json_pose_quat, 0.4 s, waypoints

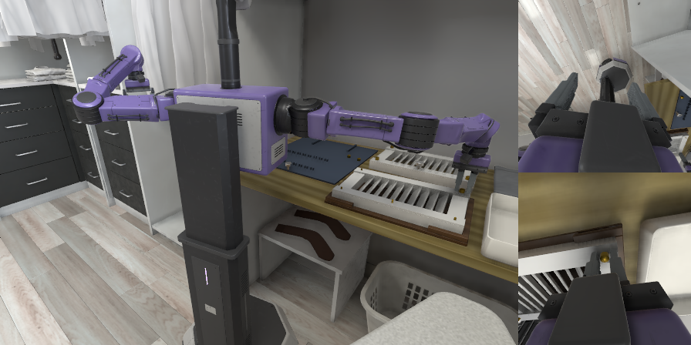R 350 -723 70, 0 0 -100, -17 -99 0, 22. L 147 535 290, 0 0 -100, 77 -64 0, 94. Base. Camera -744 -513 528, 81 43 -40, 46 -89 -2
{"right": {"position": [0.350, -0.723, 0.070], "rotation": [0.001, 0.997, -0.083, 0.000], "gripper": 0.022}, "left": {"position": [0.147, 0.535, 0.290], "rotation": [0.000, 0.905, 0.426, -0.002], "gripper": 0.094}, "base": [0.000, 0.000, 0.000]}

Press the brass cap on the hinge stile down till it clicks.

{"right": {"position": [0.351, -0.723, 0.084], "rotation": [0.000, 0.997, -0.083, 0.000]}}
